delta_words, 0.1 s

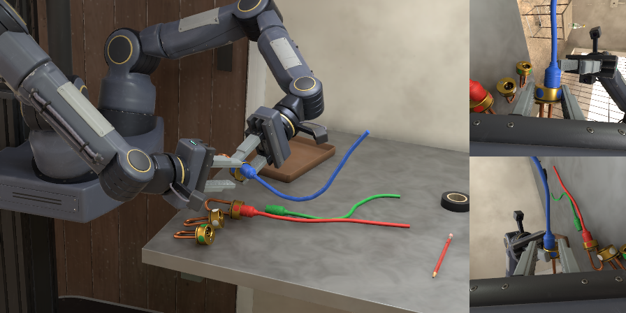R 15 563 1260, 73 25 63, -25 96 -9, 31. L 32 582 1324, -58 41 -70, -30 -91 -29, 37. Camera 1527, 2 39 92, 100 -4 0

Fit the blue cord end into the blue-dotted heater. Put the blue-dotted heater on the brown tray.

R left 15 up 12 near 22 tipaway 0 L right 3 up 1 away 10 tipaway 7 ccw 6 tipright 4 close 37
